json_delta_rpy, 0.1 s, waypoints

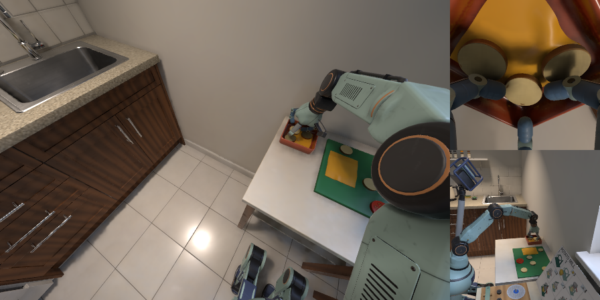R 617 211 24, 18 19 -97, -30 95 13, 46, tips 0 -31 133, 26 16 133, -26 15 133. Base. Camera 66 246 514, 49 29 -82, 50 -86 0

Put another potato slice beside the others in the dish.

{"arm": {"position": {"x": -0.3, "y": -0.5, "z": 0.4}, "grip": 0.33, "thumb": {"thumb_x": 0.0, "thumb_y": -0.6, "thumb_z": -0.1}, "index": {"index_x": 0.8, "index_y": 0.5, "index_z": -0.1}, "middle": {"middle_x": -0.8, "middle_y": 0.5, "middle_z": -0.1}}, "base": {"forward": 0.1, "left": 0.5, "turn_left": 0.0}}
